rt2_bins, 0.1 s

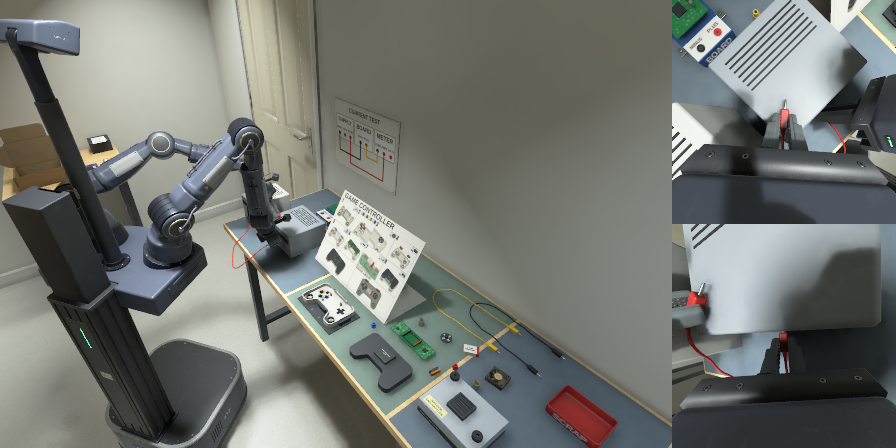R 382 -360 47, 53 14 -84, -53 -72 -45, 11. L 467 -336 123, 3 -42 -91, -100 -5 -1, 11. Base. Camera -744 -1025 980, 78 28 -56, 32 -95 -2

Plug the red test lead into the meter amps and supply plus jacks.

0 129 127 128 128 128 128 255 128 128 128 128 128 128 255 128 128 128
